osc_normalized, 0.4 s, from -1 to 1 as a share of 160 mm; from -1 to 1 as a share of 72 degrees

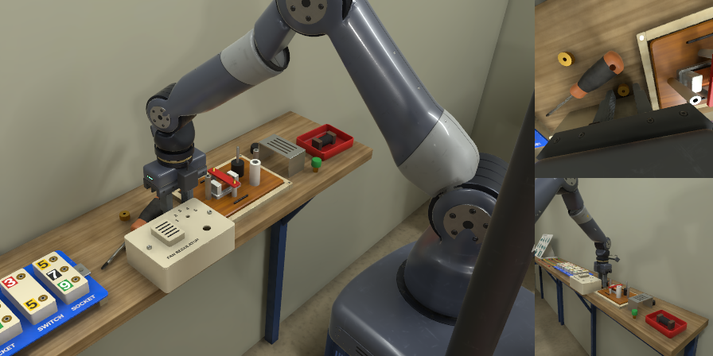R 517 217 25, 0 1 -100, 11 -99 -1, 34. Base. Camera -242 671 720, 61 -55 -57, -64 -76 4

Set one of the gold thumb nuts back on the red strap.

[0.001, -0.002, -0.048, 0.000, 0.000, 0.000, 0.39, 0.000, 0.000, 0.000]
